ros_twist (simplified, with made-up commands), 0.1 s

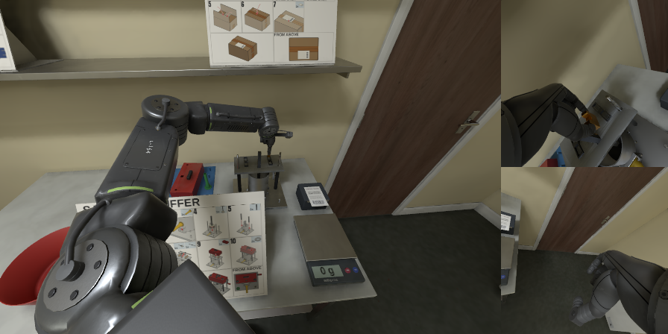R 495 -269 435, -1 0 -100, 100 0 -1, 29, tips 13 10 91, 13 68 91, 6 36 62, -8 34 55, -18 33 50. L 631 386 276, 0 0 -100, -86 -51 0, 10, tips 12 -23 104, 13 -54 105, 6 -38 53, -9 -36 47, -18 -35 43. Base. Head 41 40. Camera 118 55 699, 58 49 -65, 65 -76 0

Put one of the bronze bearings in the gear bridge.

right_twist: {linear: {x: 0.000, y: 0.000, z: 0.000}, angular: {x: 0.00, y: 0.00, z: 0.00}}
right_gripper: {position: 0.029}
right_thumb: {thumb_x: 0.000, thumb_y: 0.000, thumb_z: 0.000}
right_index: {index_x: 0.000, index_y: 0.000, index_z: 0.000}
right_middle: {middle_x: 0.000, middle_y: 0.000, middle_z: 0.000}
right_ring: {ring_x: 0.000, ring_y: 0.000, ring_z: 0.000}
right_little: {little_x: 0.000, little_y: 0.000, little_z: 0.000}
left_twist: {linear: {x: 0.066, y: 0.028, z: -0.107}, angular: {x: 0.00, y: 0.00, z: 0.56}}
left_gripper: {position: 0.000}
left_thumb: {thumb_x: 0.003, thumb_y: -0.003, thumb_z: -0.010}
left_index: {index_x: 0.000, index_y: 0.000, index_z: 0.000}
left_middle: {middle_x: 0.000, middle_y: 0.000, middle_z: 0.000}
left_ring: {ring_x: 0.000, ring_y: 0.000, ring_z: 0.000}
left_little: {little_x: 0.000, little_y: 0.000, little_z: 0.000}
cmd_vel: {linear: {x: 0.000, y: 0.000}, angular: {z: 0.00}}
head: {pan: 0.00, tilt: 0.00}
